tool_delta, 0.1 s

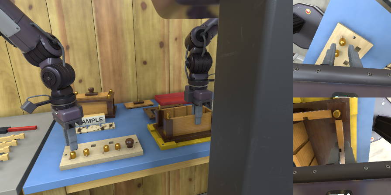R 170 281 616, 0 100 0, 25 0 -97, 9. L -239 287 491, 1 100 0, -66 0 75, 27. Base. Camera 351, -1 29 96, 100 4 0

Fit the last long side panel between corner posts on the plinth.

R500500502500500500519 L500500500 B500500500
